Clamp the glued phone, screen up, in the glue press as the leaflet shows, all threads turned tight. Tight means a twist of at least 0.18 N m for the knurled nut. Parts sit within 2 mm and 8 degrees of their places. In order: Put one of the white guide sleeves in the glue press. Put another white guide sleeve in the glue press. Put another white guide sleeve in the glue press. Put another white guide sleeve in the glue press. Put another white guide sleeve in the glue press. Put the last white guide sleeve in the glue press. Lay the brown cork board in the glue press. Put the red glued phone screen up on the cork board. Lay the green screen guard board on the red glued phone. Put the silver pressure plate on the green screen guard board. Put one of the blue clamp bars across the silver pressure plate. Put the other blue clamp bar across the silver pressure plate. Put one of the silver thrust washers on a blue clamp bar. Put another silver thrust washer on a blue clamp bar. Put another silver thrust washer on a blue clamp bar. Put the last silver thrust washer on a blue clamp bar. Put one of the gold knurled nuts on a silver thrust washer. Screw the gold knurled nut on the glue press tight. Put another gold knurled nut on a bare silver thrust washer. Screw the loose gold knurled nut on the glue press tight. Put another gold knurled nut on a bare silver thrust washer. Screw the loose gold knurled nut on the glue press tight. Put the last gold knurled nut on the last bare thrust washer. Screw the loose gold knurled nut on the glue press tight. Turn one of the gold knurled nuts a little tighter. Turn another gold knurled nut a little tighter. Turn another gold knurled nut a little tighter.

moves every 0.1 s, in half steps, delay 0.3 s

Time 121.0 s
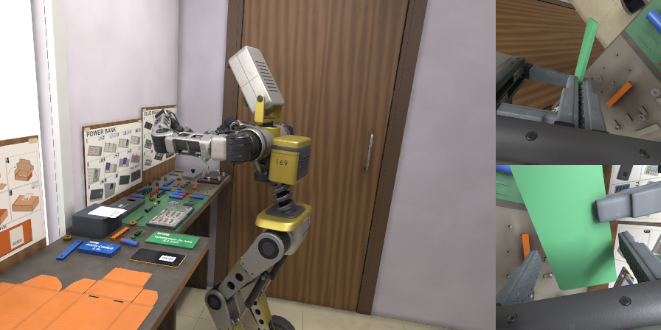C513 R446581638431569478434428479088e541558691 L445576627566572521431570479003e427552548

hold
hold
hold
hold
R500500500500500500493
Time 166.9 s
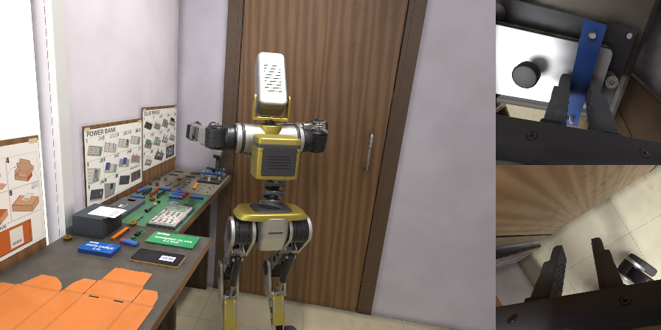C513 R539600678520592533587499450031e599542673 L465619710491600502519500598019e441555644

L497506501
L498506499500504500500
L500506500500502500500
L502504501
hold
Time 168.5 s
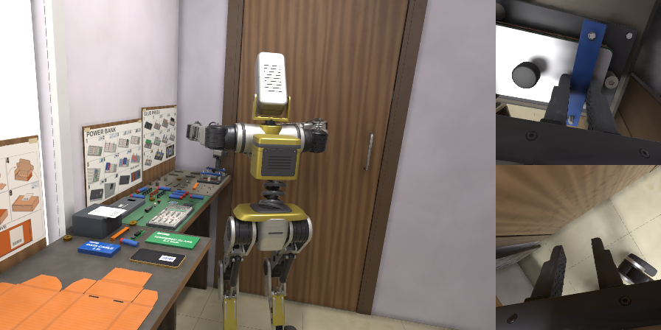C513 R539600678520592533587499450031e599542673 L465619710492600501519501598019e441555644

L503506502500500500500
L502506504500498500500
L499506504500500500500
L497506505500504500500
L496506502502502501500
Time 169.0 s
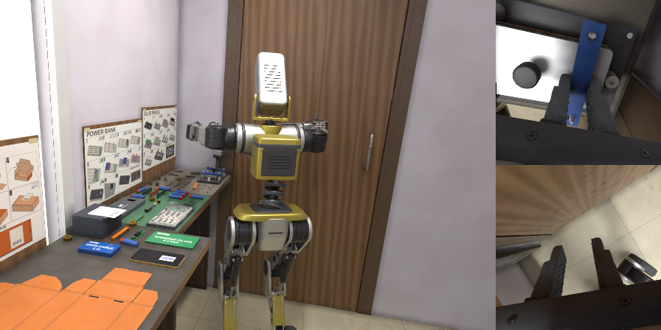C513 R539600678520592533587499450031e599542673 L465619710492600501519501598019e441555644

L496506499502498501500
L499506497500500500500
L502506497500504500500
L503506499
L502506501500500500500
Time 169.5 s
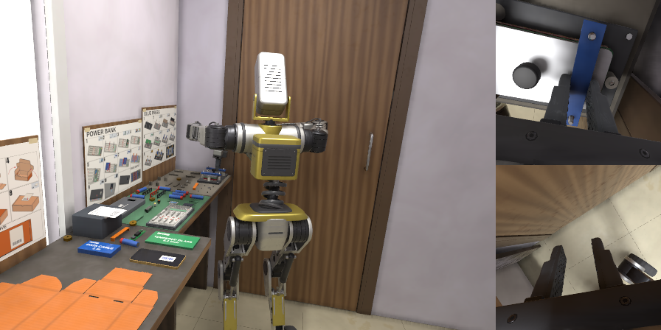C513 R540600678520592533587499450031e599542673 L465619710492600501518501598019e441555644

hold
hold
L502502501
L501502503500500500510
L501500503500500500509
L500500500
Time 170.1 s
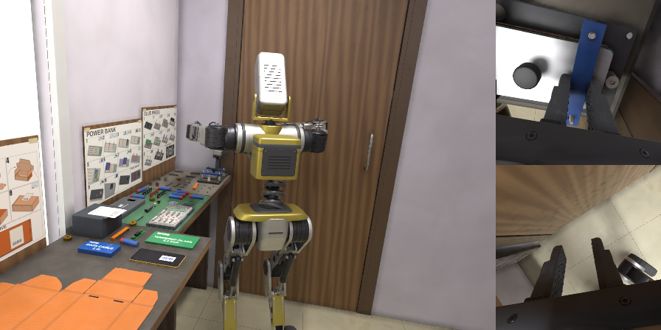C513 R539600678520592533587499450031e599542673 L465619710492600501520501598019e441555644

hold
L500500500501498498500
L497500501501498496500
L496498499498498492500
L494498501498498489500
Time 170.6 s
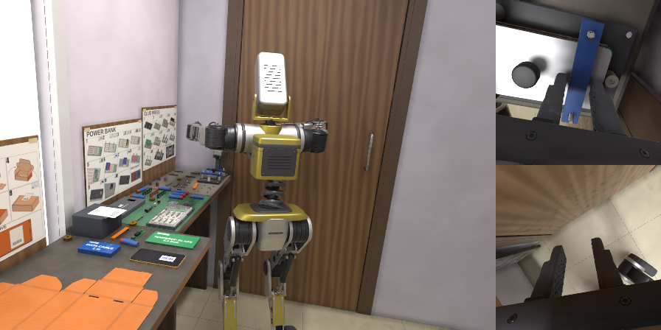C513 R539600678520592533587499450031e599542673 L465619710492600501520501598028e441555644

L497498501498498489500
hold
L498500499
hold
hold
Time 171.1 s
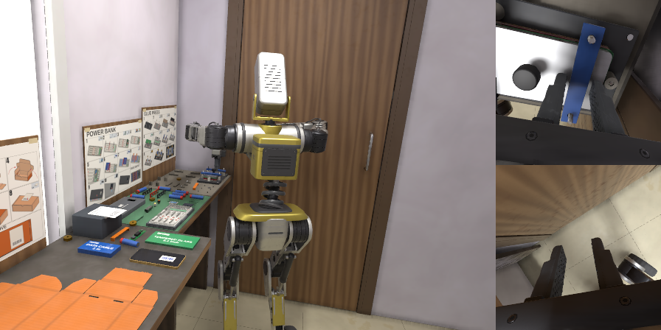C513 R539600678520592533587499450031e599542673 L465618710499600500518500598028e439555643

L500488500
L501474498500500500503
L497466486
L492466473500500500504
L487478458
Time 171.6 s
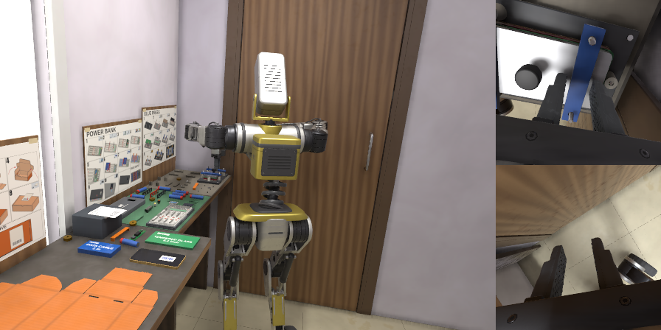C513 R539600678520592533587499450031e599542673 L464617710500600500518500598028e439555643

L487494448
L488510453
L492518468
L497524483
L501524496
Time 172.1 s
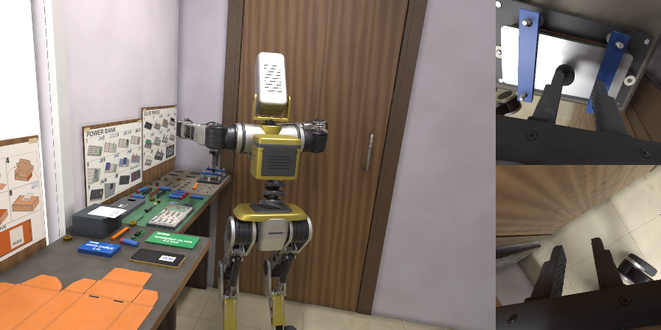C513 R539600678520592533587499450031e599542673 L462611700500600500518500598033e430552638

L500516500
hold
hold
L500500500500500500483
hold
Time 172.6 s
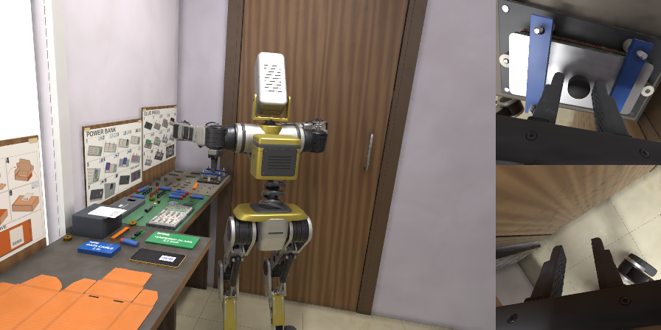C513 R539600678520592533587499450031e599542673 L461616698500600500518500598033e426554635

hold
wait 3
L499500502500500500490
hold
L498500503
L498500503
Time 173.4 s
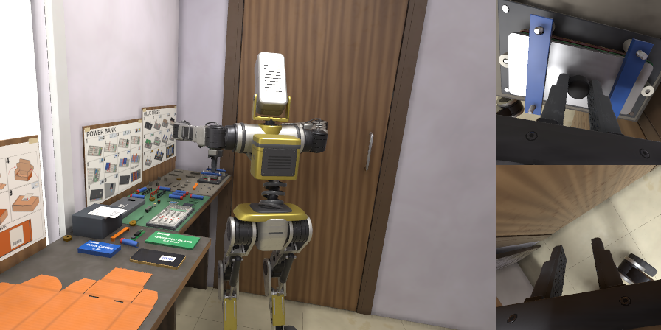C513 R539600678520592533587499450031e599542673 L461616698500600500518500598023e426554635

L499500504
L499502504
hold
hold
hold
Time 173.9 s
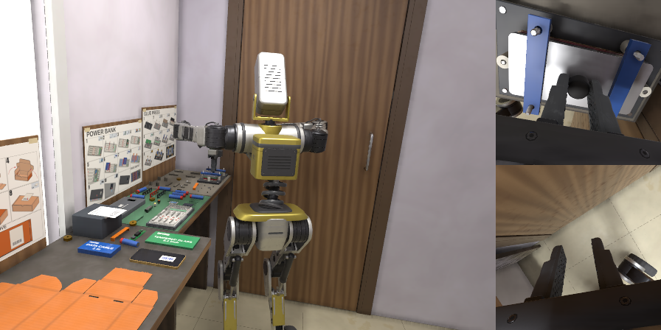C513 R539600678520592533587499450031e599542673 L461616698500600500518500598023e426554635

L499500497
hold
hold
L501500498
hold
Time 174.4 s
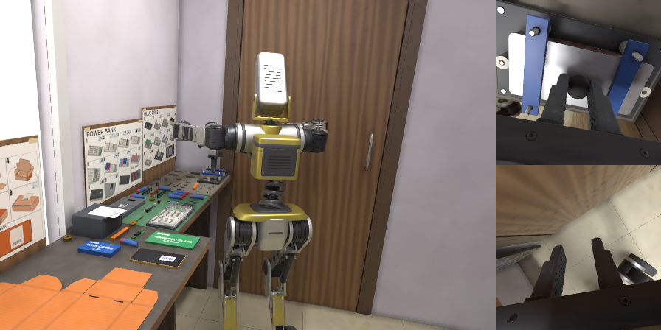C513 R539600678520592533587499450031e599542673 L461617698500600500518500598023e427554635

hold
hold
L501500498498500499510
L501500498498500499509
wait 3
L500498500500504500500
L500494500500510500507
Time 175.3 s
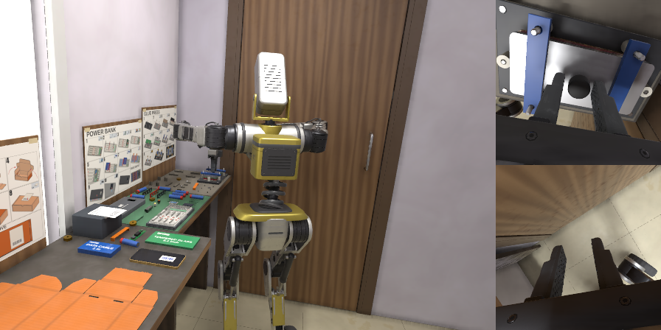C513 R539600678520592533587499450031e599542673 L461617698500600500518500598032e426554635

L500490500500518500500
L500488500500526500505
L499488502500532500500
L499490502500536500504
L500494500500538500500
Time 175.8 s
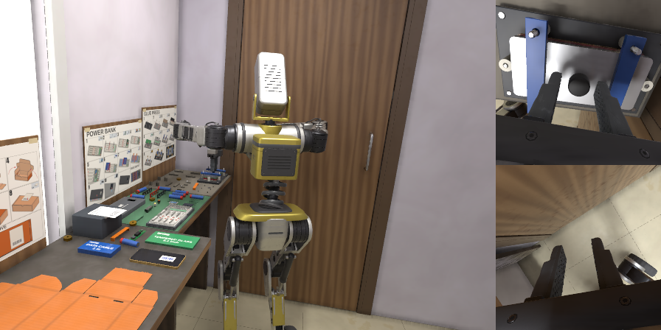C513 R539600678520592533587499450031e599542673 L461615698500600500527500596044e426554635

L501498498500538500505
L500500500500536500500
L500500500500536500504
L500498500500536500500
L500498500500536500505
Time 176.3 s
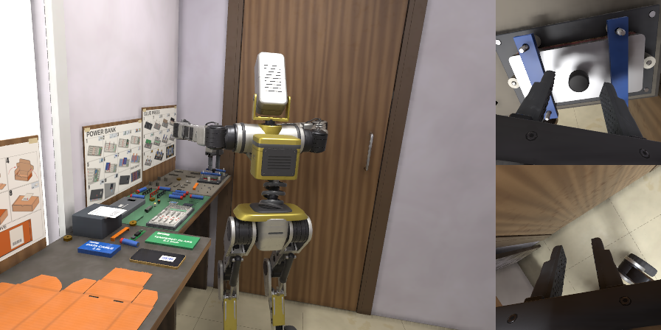C513 R539600678520592533587499450031e599542673 L461613698500600500557500582053e426553635

L500500500500536500500
L500500500500538500504
L500500500500538500500e500492500
L498500499500536500505
L500500500500536500500
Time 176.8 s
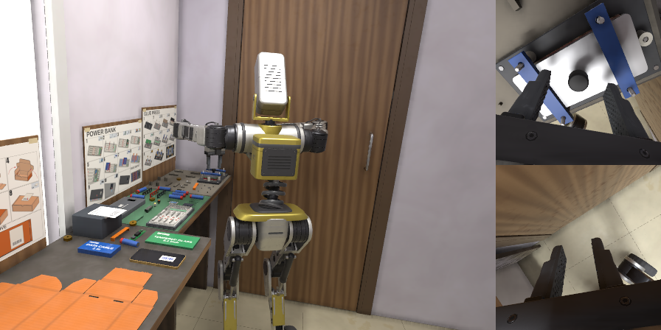C513 R539600678520592533587499450031e599542673 L461613698500600500581500558066e426553635

L500500500500536500505
L500500500500536500500
L500500500500536500504
L500500500500538500500
L499500502498538499504
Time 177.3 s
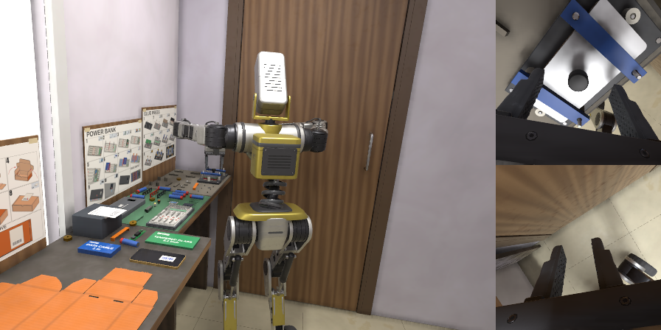C513 R539600678520592533587499450031e599542673 L461613698500600500596500527076e426552635

L500502500498536499500
L500504500500532500500
L500506500500526500500
L500512500500518500500
L500524500500510500500
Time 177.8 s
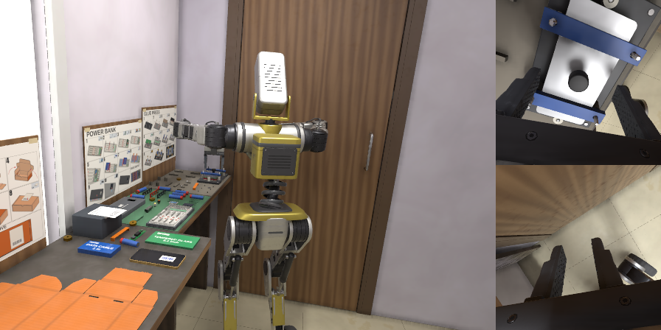C513 R539600678520592533587499450031e599542673 L461613698500600499600500494084e426552635

L501534498500504500503
L500534500500500500500
L500528500
L500516500
hold
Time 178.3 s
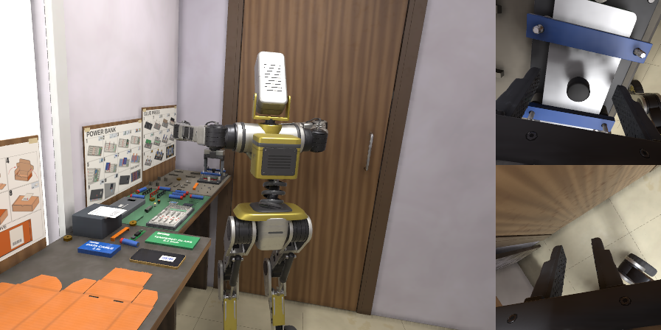C513 R539600678520592533587499450031e599542673 L461619698500600499598500482084e427554635

hold
L500500500500500500484
hold
hold
L500500500500500500493
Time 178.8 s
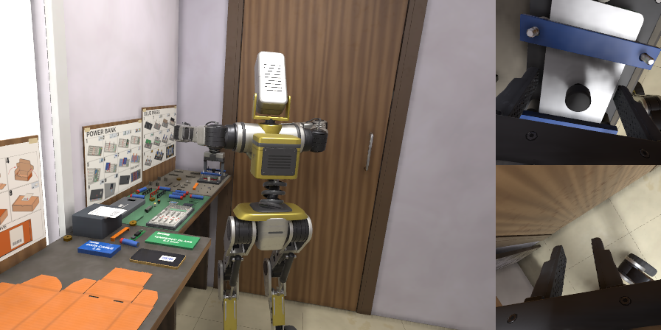C513 R539600678520592533587499450031e599542673 L461622698500600500598500482082e427556636

hold
hold
L498500499500500500504
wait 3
L501500498500500500510
hold
L500500500
hold
L500492500
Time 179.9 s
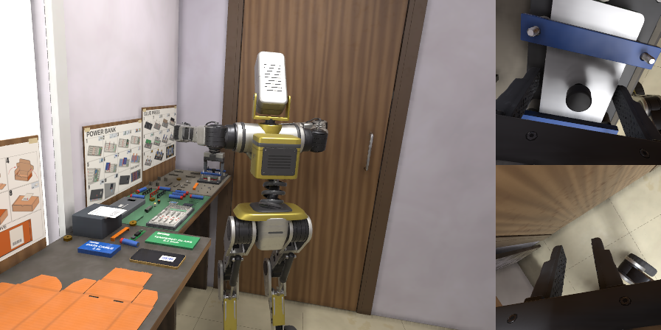C513 R539600678520592533587499450031e599542673 L461622698500600500598500482085e427556635

L500480500
L501458498
L499434494500498500500
L498436492500488500494
L497464493500474500500
L499490494500466500495
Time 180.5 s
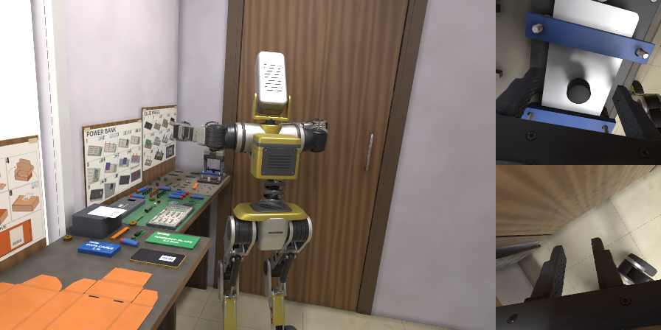C513 R539600678520592533587499450031e599542673 L461618698500600500598500482085e426554635

L499500494500462500500
L498500492500462500495
L498502492500462500500
L498502492500462500496
L499502490500462500500
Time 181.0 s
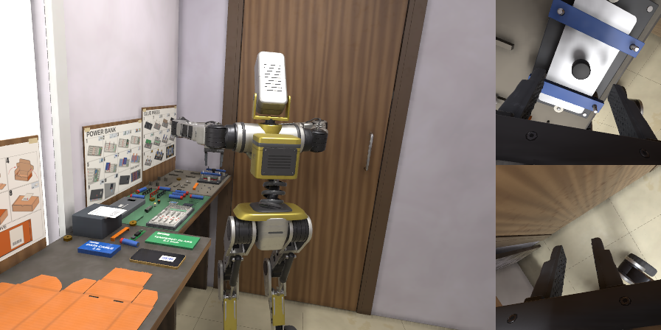C513 R539600678520592533587499450031e599542673 L461609696500600500600500505074e424550634

L498502489500462500495
L498502489500462500500
L498502489500464500495
L499502490500464500500
L499504490500462500495e493492496
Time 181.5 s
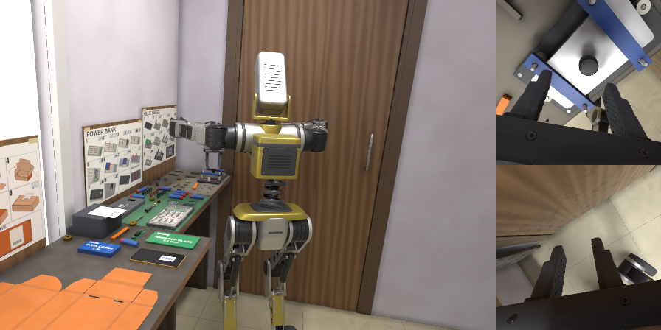C513 R539600678520592533587499450031e599542673 L460609693500600500592500540060e422550632

L497504491500462500500e493492493
L497502491500462500495e493498493
L499500490498462499500
L499502490498462499495
L498502489500462500500
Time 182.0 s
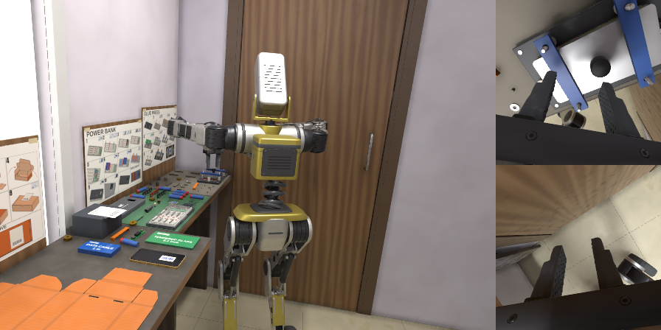C513 R539600678520592533587499450031e599543673 L460610691500600500573500568050e420550630

L498502489500464500496
L497502491500464500500
L498502492500464500496
L498502492500466500500
L500502493500472500500
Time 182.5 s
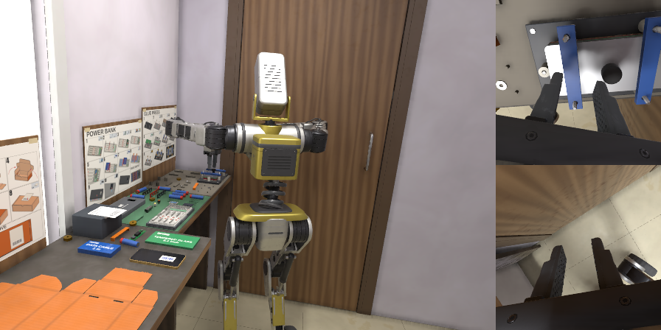C513 R539600678520592533587499450031e599543673 L459610688500600500545500589036e419550628

L499502494499482502500
L499500497499490502500
L500500500500496500500
L500500500
hold
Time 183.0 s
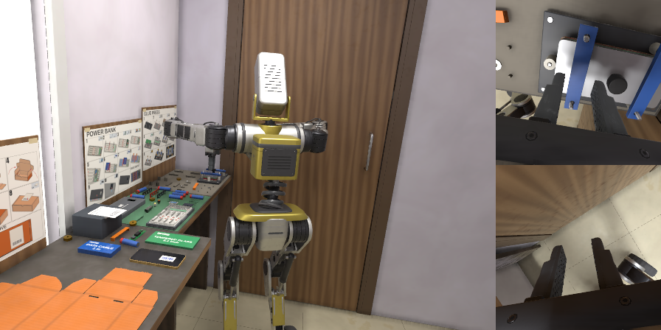C513 R539600678520592533587499450031e599543673 L459611686500600500519500598032e417550627

hold
L500510500
L500522500
L500528500
L500526500
L500522500
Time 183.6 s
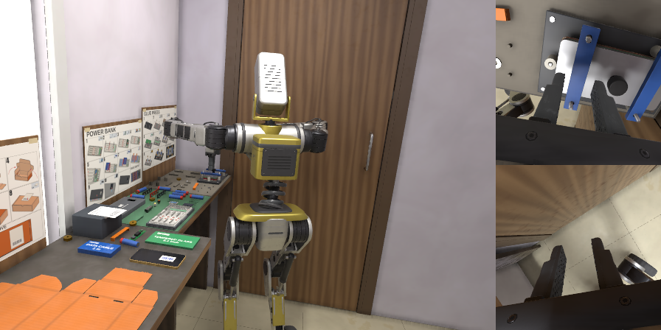C513 R539600678520592533587499450031e599543673 L459611686500600500517500598032e417551627

L500518500
L500510500
hold
hold
L500500500502500501479
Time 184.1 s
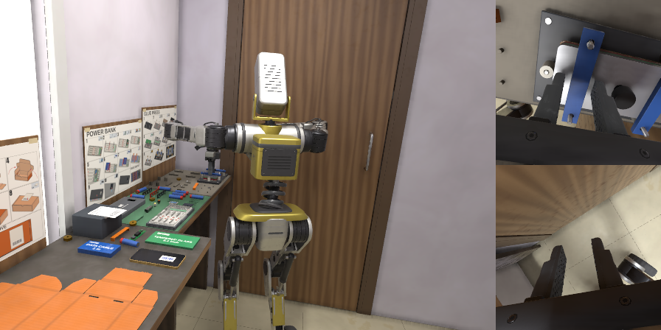C513 R539600678520592533587499450031e599543673 L459618686500600500518500598032e418554627

hold
L498500499500500500500
hold
hold
L499502502
L499504502
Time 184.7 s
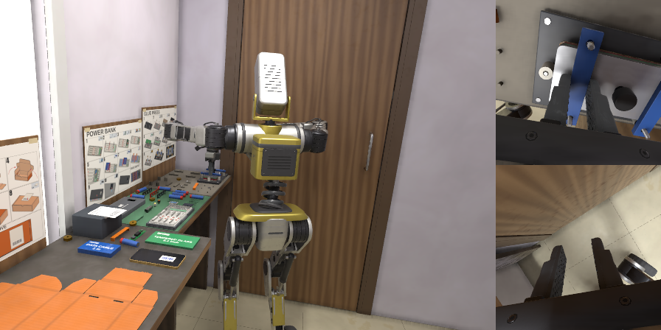C513 R539600678520592533587499450031e599543673 L459618686500600500518500598019e418554627

L497506501
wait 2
L498506499
L499506497
hold
L500506500
hold
L499506502
hold
L499504502
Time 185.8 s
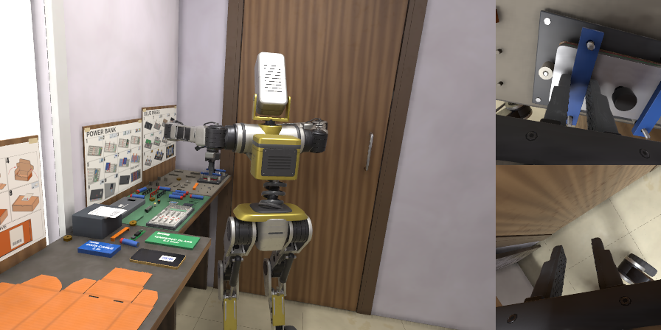C513 R540600678520592533587499450031e599543673 L459618686500600500518500598019e418554627

L498504499
hold
hold
hold
L500502500
hold
hold
hold
L503504499
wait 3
L500502500
hold
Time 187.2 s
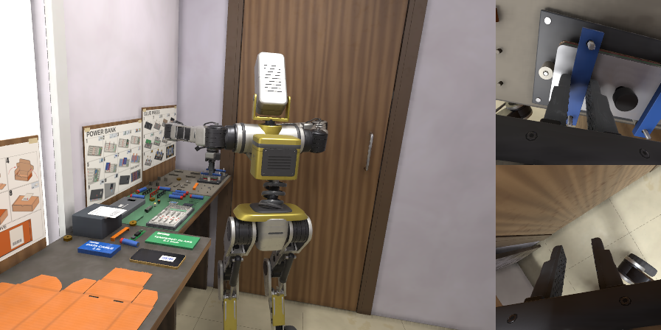C513 R539600678520592533587499450031e599542673 L459619686500600500517500598019e418554627

hold
L499502502500500500510
L499502502500500500507
hold
L500500500
L500492500
L500480500
L497462498
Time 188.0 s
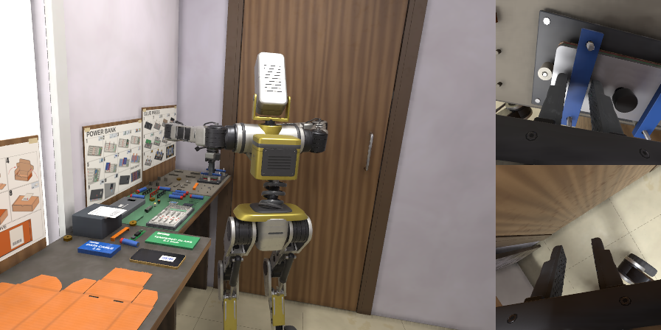C513 R539600678520592533587499450031e599543673 L459619686500600500518500598026e418554627

L489446495499500497500
L471452486499500487500
L448482473495500475500
L431510463492500466500
L423520460493500464500
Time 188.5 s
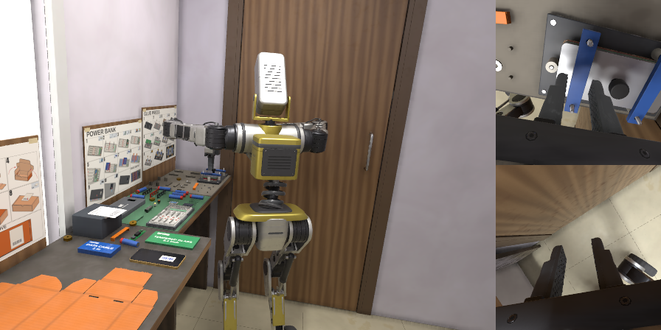C513 R540600678520592533587499450031e599542673 L457610685502600500518500598026e417551626

L423518460493500464500
L421516459493500464500
L428518464495500465500
L442520471496500471500
L463522480496500481500
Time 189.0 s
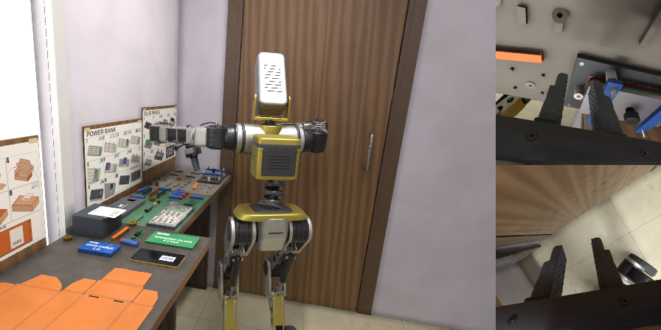C513 R539600678520592533587499450031e599543673 L439612675532595494518500598026e406555610

L481526489
L492522494
L497512498
hold
hold
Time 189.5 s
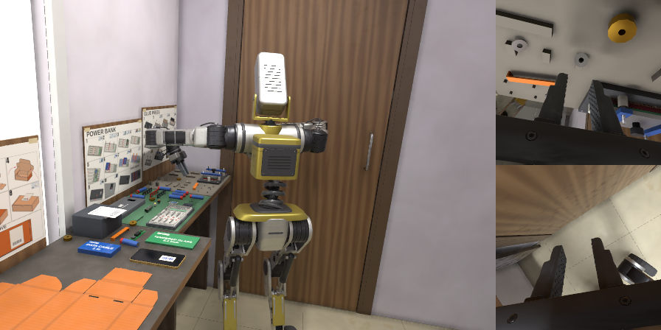C513 R539600678520592533587499450031e599543673 L427618669549587492517500598026e403559603

hold
L502512501501500503500
L502524501
L502530501501500503500e502502504
L501530503501500503500
L501524503
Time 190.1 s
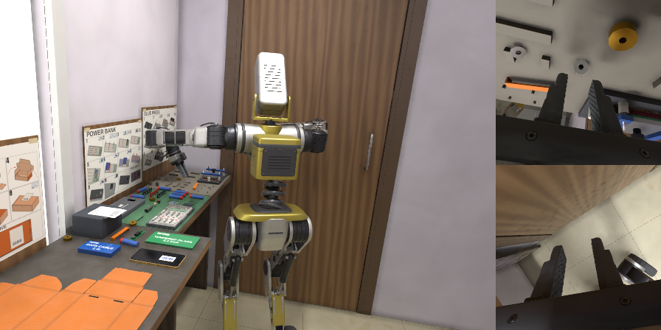C513 R539600678520592533587499450031e599542673 L427620669548587492517500598026e403559603

L500520500
hold
L500504500
hold
L500500500500500500484
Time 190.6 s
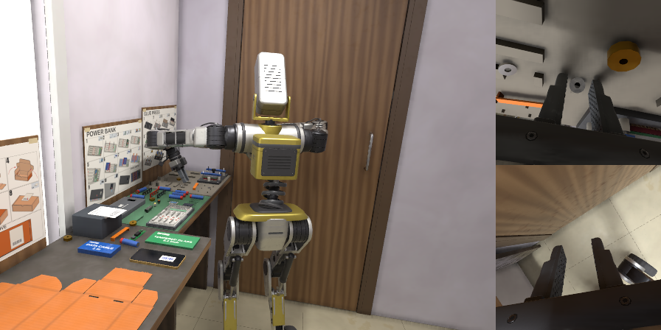C513 R539600678520592533587499450031e599542673 L427627670547588492517500598026e404561604

hold
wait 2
L500492500
L500480500
L503460507
L512438518
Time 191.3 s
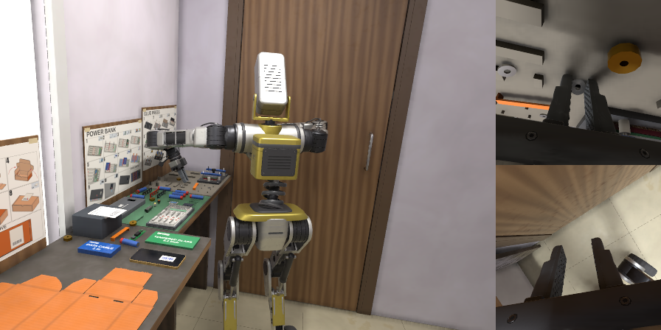C513 R539600678520592533587499450031e599542673 L427627670547588492517500598016e404561604

L517438528503504507500
L518462534505508521500
L523484542509512530500
L529494553511512534500
L534496564513512535500
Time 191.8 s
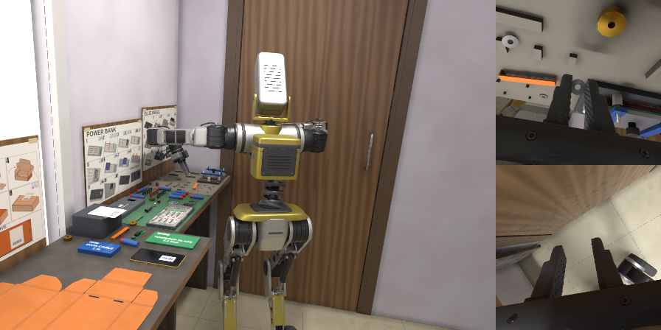C513 R539600678520592533587499450031e599542673 L429616673545589492518499598016e404557606

L536496568513512535500
L536496568513512535500
L535494567514512533500
L535492567514512533500
L536492568511512534500e559480559
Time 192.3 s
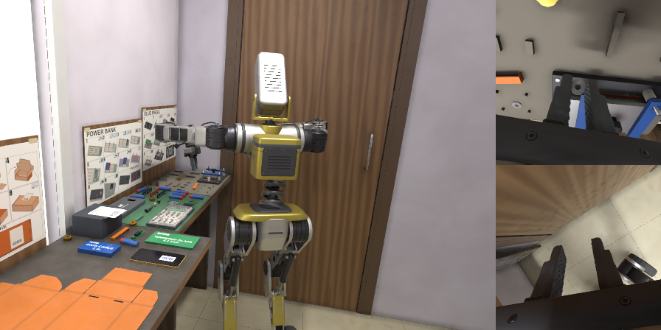C513 R539600678520592533587499450031e599542673 L437613687516599498530498596016e411554619

L535492567511512534500e565480558
L534492561510512531500
L527494549509510526500
L518496534508506517500
L509498518504504508500
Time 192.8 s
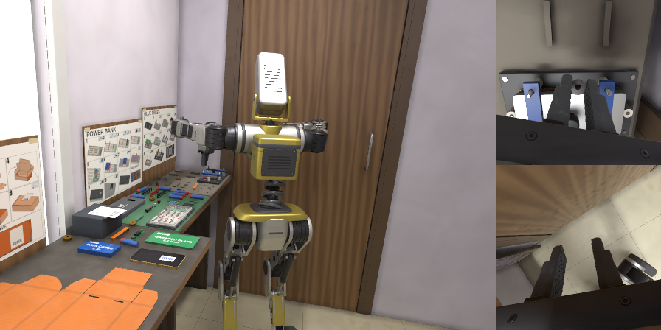C513 R539600678520592533587499450031e599543673 L446611705485599508541499591016e426550635

hold
hold
L500500500500500500500
hold
L500502500
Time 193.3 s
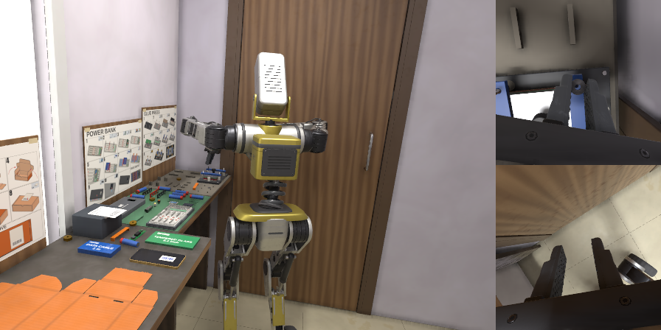C513 R539600678520592533587499450031e599543673 L451610713472595514546500589016e435549641

L501506498
L501510498
L504510498
L503508499
L501506498
L500506500
L500506500
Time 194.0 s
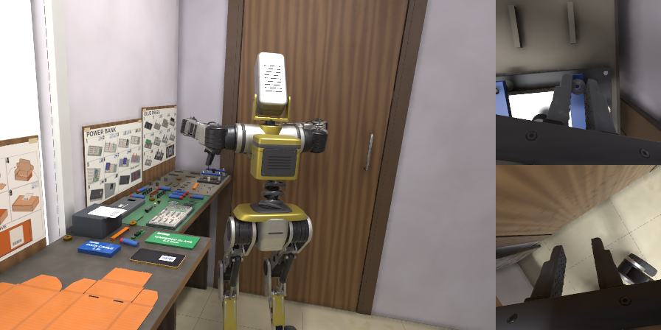C513 R539600678520592533587499450031e599543673 L451612713472595514546500589016e435549641

L500508500
L500508500
L500506500
hold
hold
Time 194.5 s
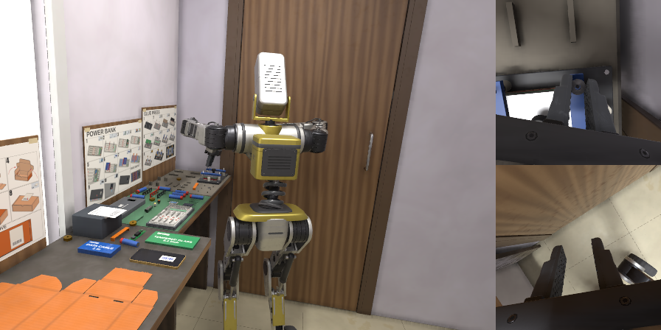C513 R539600678520592533587499450031e599543673 L451614713472595514546500589016e435550641

L500500500
hold
L500502500
L500506500
L500510500
L500510500
L498508499
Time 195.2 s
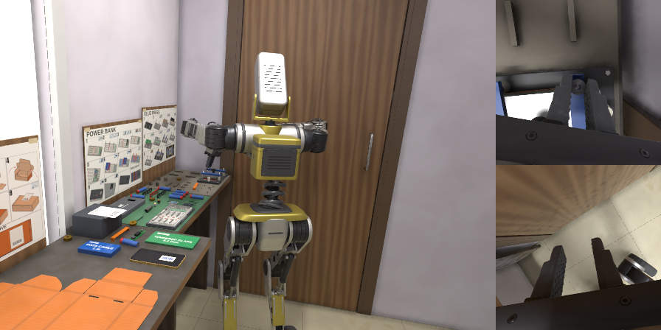C513 R539600678520592533587499450031e599543673 L451615713472595514546500589016e435551641

hold
L498502499500500500511
L500502500
hold
hold
